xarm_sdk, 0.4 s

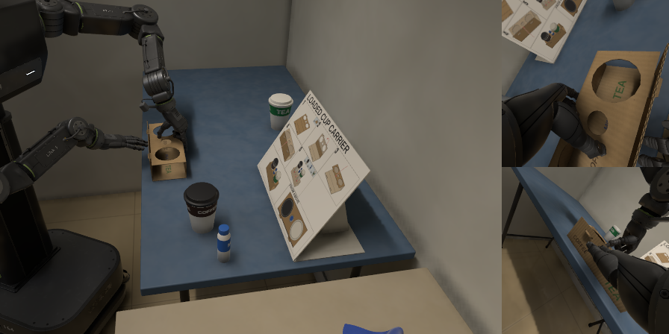R 318 138 785, 11 18 -98, 51 84 21, 25, tips 47 87 63, 23 120 81, 4 128 86, -15 121 82, -33 101 74. L 445 243 816, -28 -1 -96, -96 -4 28, 57, tips 12 7 103, 13 -90 103, 6 -37 62, -8 -34 56, -18 -33 49. Base. Camera 1059 -785 1550, -26 78 -57, 94 34 4
right.set_servo_cartesian([318.4, 138.1, 785.5, 168.1, 0.0, 148.8])
right.set_gripper_position(261)
right.move_thumb(46.9, 87.0, 62.6)
right.move_index(22.7, 120.4, 80.8)
right.move_middle(3.8, 128.3, 86.0)
right.move_ring(-15.4, 120.9, 82.4)
right.move_little(-33.0, 101.0, 74.5)
left.set_servo_cartesian([444.7, 243.2, 816.3, 163.5, 0.1, -87.5])
left.set_gripper_position(602)
left.move_thumb(11.9, 6.5, 102.9)
left.move_index(12.8, -89.6, 103.2)
left.move_middle(5.5, -36.8, 62.4)
left.move_ring(-8.3, -34.0, 55.6)
left.move_little(-18.3, -33.4, 49.3)
base.move(0.0, 0.0, 0.0)

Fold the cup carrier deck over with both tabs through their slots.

right.set_servo_cartesian([302.9, 129.1, 785.0, 168.2, 0.0, 148.3])
right.set_gripper_position(258)
right.move_middle(3.7, 128.1, 86.0)
right.move_ring(-14.5, 121.3, 82.0)
right.move_little(-33.6, 102.8, 71.8)
left.set_servo_cartesian([446.9, 245.0, 815.4, 163.7, 0.1, -87.5])
left.set_gripper_position(600)
left.move_thumb(12.3, 6.1, 103.0)
left.move_index(13.3, -89.7, 103.3)
left.move_middle(5.6, -36.9, 62.4)
left.move_ring(-8.3, -34.1, 55.7)
left.move_little(-17.9, -33.7, 48.9)
base.move(0.0, 0.2, 0.0)
